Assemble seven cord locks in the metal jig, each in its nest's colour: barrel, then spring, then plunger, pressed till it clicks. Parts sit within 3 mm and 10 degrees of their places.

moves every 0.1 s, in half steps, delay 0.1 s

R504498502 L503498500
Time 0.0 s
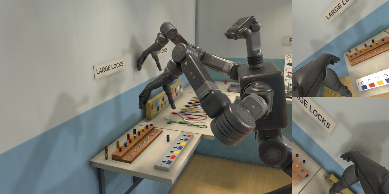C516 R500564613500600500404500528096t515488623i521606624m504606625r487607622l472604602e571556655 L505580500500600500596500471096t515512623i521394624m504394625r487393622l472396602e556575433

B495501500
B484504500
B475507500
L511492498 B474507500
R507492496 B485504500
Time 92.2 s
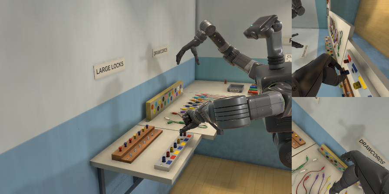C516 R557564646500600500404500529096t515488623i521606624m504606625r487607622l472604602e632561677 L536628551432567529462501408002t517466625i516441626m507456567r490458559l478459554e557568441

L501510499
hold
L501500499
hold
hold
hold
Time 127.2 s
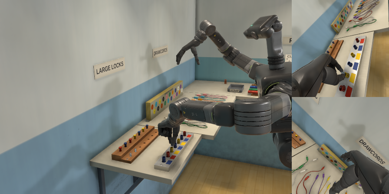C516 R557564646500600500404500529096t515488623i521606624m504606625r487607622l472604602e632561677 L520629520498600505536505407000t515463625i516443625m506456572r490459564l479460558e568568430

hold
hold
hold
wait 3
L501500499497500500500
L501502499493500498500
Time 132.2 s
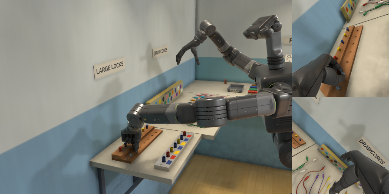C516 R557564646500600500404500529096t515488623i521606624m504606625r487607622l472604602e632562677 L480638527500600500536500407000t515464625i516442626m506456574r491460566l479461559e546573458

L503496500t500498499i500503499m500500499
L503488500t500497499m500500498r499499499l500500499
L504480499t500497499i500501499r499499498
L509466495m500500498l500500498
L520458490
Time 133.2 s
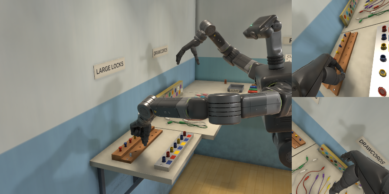C516 R557563646500600500404500529096t515488623i521606624m504606625r487607622l472604602e632561677 L493628521498600502536502407000t515463625i516443626m506456572r490459564l478461557e555567444

L594500454
L575500463503500500500
L553500475
L529504487
L512506495
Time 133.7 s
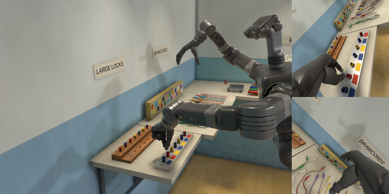C516 R557564646500600500404500529096t515488623i521606624m504606625r487607622l472604602e632561677 L513628511497600505536506407000t515463625i516443626m506456572r490459564l478461557e572570427

hold
hold
L501498499
hold
hold
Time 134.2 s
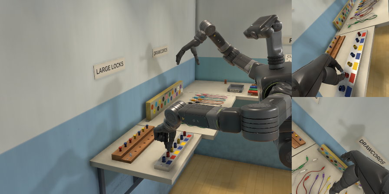C516 R557564646500600500404500529096t515488623i521606624m504606625r487607622l472604602e632561677 L515629510498600505536505407000t515463625i516443626m506456572r490459564l478461557e572571427

hold
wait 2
L501500499501500499500
L503502497
L503504497
L503506500
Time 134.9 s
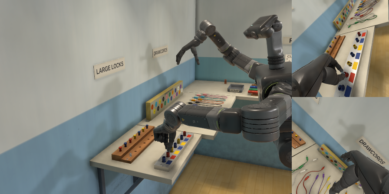C516 R557564646500600500404500529096t515488623i521606624m504606625r487607622l472604602e632561677 L515630510499600505536506407000t515463625i516443626m506456572r490459564l478461557e573571426

L501506501
L501506501
L501506499
L501506499
hold
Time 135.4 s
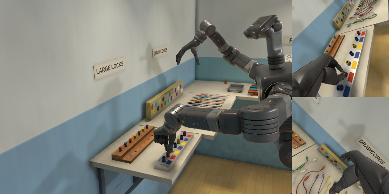C516 R557564646500600500404500529096t515488623i521606624m504606625r487607622l472604602e632561677 L515632510499600505536505407000t515463625i516443626m506456572r490459564l478461557e572572426

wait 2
Lt500499500i500501500
L503496500t501500500i500501500
Lt500501500i500499500
Lt500502500i500498500
Lt500502500i500497500
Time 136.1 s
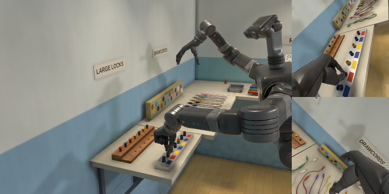C516 R557564646500600500404500529096t515488623i521606624m504606625r487607622l472604602e632561677 L515632510499600505536505407000t515464625i516443626m506456572r490459564l478461557e572572426

Lt500503500i500496500
L501490501t500504500i499496500m500500501r500500501l500500501
L500482500m500500502
L497480500t500501500r500500502l501500502
L489486502e493488504
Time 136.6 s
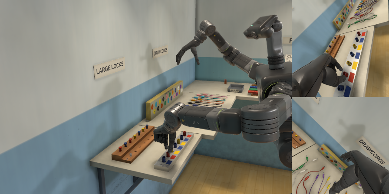C516 R557564646500600500404500529096t515488623i521606624m504606625r487607622l472604602e632561677 L515630510499600506536506407007t515469625i515438626m506456573r490459565l478461558e572571426

L461492508m500501501e474486522
L433494513497500500500e453486541
L409496519496500498500e437488558
L396498520494500500500e431490572
L390500520494500500500e432498579
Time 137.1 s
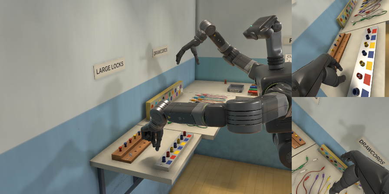C516 R557564646500600500404500529096t515488623i521606624m504606625r487607622l472604602e631562677 L499629513500600504536503407006t515468625i515438626m506457574r490459566l479461559e564568434

L392498521496500501500
L410514518
L429522514497500500500
L460530507
L484530501
